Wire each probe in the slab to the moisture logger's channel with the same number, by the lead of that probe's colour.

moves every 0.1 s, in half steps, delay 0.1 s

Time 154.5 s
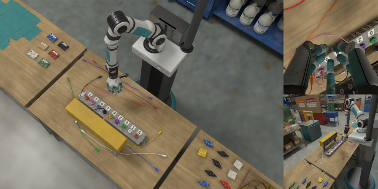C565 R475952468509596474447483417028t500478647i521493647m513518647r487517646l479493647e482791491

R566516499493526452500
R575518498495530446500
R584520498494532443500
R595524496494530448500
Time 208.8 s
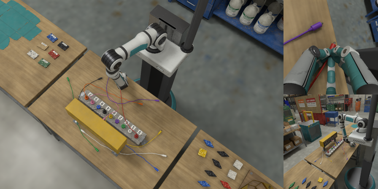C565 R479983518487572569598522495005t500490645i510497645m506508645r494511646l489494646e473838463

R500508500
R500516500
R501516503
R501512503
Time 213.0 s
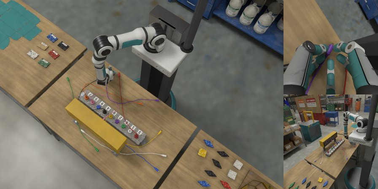C565 R460983524515572568588522457028t500478647i521493647m513518647r487518647l479493647e459837485

R502514504500500500500
R500508500
Rt500502500i498500500m499498500r500498500l501501500
R500504500t500505500i495501500m497496500r501496501l503502501
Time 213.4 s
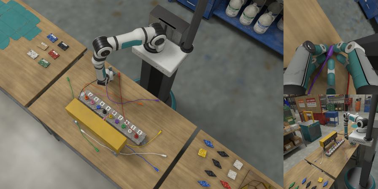C565 R460986525516572568588522457027t500478647i521493647m513518647r489518646l481493646e458840486

R501504498t500505500i495502500
R501504498t500505500i495502500m496496500r501496501l503502501
R501504498t500502499i497501498m498498498r500498499l501501499
R503504499t500504498i494502496m496495496r502495497l504503497
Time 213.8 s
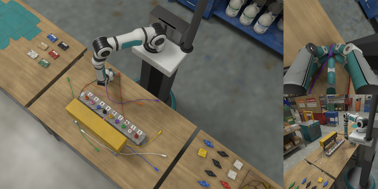C565 R460987525516572568588522457017t500484647i516495647m511514647r492513646l486494646e458841486

Rt500506496i491503494m495492494r503492495l507504495
R502502501t500506497i492503496m495493496r503492496l507504496
R502502501
hold
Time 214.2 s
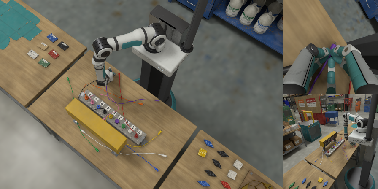C565 R460988524516572568588522457008t500488644i510497643m507509643r495511644l489494644e458841485

hold
R501492503r502493496l506505497
R501480503t500502499i499501499m498498499r501496498l503504498
R502472501t500503498i496501498m497496498r502494497l505504497
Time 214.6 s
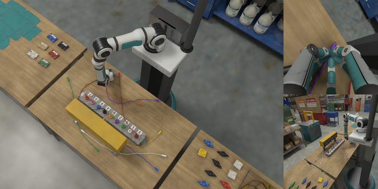C565 R460987524516572568588522457008t500488645i510497643m507509644r495511645l489494644e458841485

R502470501t500504498i496502498r503493496l506504496
R502470501m496495497
R502468501
R502472501i495502497
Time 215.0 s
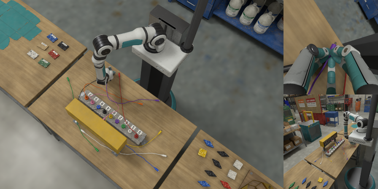C565 R460982524515572568588522457008t500488644i510497643m507509644r495511645l489494644e459835486

R502478501
R502488501
hold
hold
